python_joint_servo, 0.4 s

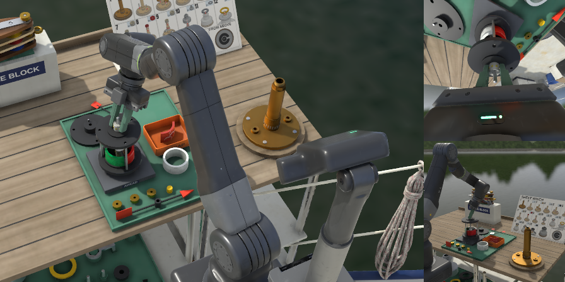R joints -7 45 73 23 73 61, 576 87 187, -18 36 -91, -89 -46 0, 23. Torso joints 522. Base. Camera -601 515 1580, 56 -34 -76, -46 -89 6
arm.servo_j([-0.120, 0.778, 1.266, 0.408, 1.273, 1.060])
arm.gripper.move(0.023)
torso.move(0.522)
base.move(0.000, 0.000, 0.000)

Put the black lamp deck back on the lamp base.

arm.servo_j([-0.120, 0.820, 1.283, 0.418, 1.218, 1.037])
arm.gripper.move(0.000)
base.move(0.000, 0.000, 0.001)
